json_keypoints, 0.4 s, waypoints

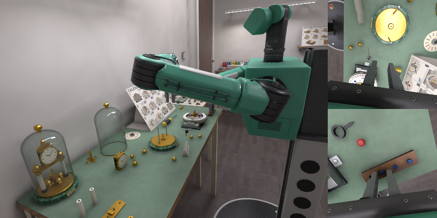R 384 -376 884, -1 0 -100, -27 -96 0, 19. L 516 39 1075, -1 0 -100, 100 1 -1, 24. Base. Camera 108 936 1383, 42 -84 -34, -90 -43 -7
{"right": {"points": [385.1, -376.1, 1003.7, 389.7, -356.8, 883.7, 379.0, -394.8, 883.6]}, "left": {"points": [516.5, 39.2, 1194.6, 537.8, 39.3, 1074.5, 493.7, 38.9, 1074.7]}, "base": [0.0, 0.0, 0.000]}

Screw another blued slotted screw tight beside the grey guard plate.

{"right": {"points": [384.7, -375.7, 995.0, 387.2, -366.2, 875.0, 381.9, -385.9, 875.1]}, "left": {"points": [516.5, 39.3, 1194.5, 538.0, 39.3, 1074.4, 493.9, 38.9, 1074.6]}, "base": [0.0, 0.2, 0.000]}
